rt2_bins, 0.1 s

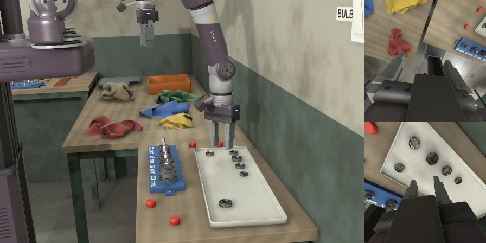R 491 -162 66, -1 0 -100, 59 -81 0, 41. L 361 249 332, 1 0 -100, 0 -100 0, 94. Base. Camera 82 -1241 473, 25 93 -28, 96 -27 -4

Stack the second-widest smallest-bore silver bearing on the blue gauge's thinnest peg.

0 139 129 123 128 128 128 145 128 128 128 128 128 128 0 128 128 128
